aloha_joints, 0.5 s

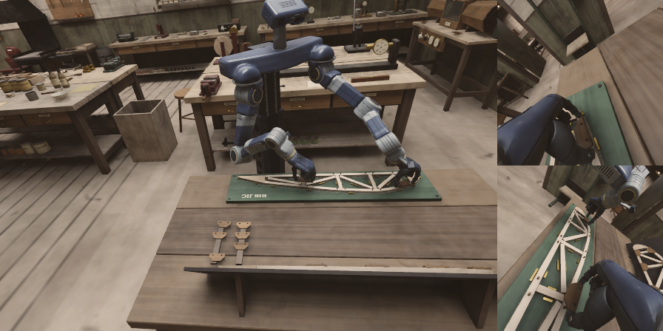R joints 71 16 -73 119 38 -91 -28, 396 -148 73, 0 0 -100, 71 70 0, 34, tips 15 13 124, 15 78 125, 7 45 63, -10 42 56, -22 42 51. L joints 7 65 -65 44 19 -97 103, 639 185 47, 0 0 -100, -31 -95 0, 40, tips 14 -9 125, 15 -84 126, 6 -45 63, -10 -43 56, -22 -42 51. Torso joints 631. Base. Camera 1087 -735 807, -74 35 -58, 49 86 -10
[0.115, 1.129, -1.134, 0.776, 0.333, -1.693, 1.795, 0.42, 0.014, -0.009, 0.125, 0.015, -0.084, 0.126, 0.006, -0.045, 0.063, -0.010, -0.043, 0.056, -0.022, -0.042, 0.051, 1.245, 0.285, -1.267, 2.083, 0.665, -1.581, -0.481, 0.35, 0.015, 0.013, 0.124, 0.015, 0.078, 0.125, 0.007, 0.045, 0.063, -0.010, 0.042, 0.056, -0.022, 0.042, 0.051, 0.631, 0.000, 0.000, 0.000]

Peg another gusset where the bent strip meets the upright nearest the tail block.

[0.129, 1.161, -1.116, 0.825, 0.337, -1.755, 1.773, 0.44, 0.014, -0.007, 0.125, 0.015, -0.086, 0.126, 0.006, -0.044, 0.074, -0.010, -0.041, 0.063, -0.022, -0.040, 0.057, 1.243, 0.287, -1.266, 2.085, 0.666, -1.582, -0.479, 0.19, 0.016, 0.028, 0.122, 0.016, 0.064, 0.123, 0.007, 0.045, 0.063, -0.010, 0.041, 0.056, -0.021, 0.041, 0.052, 0.631, 0.000, 0.000, 0.000]
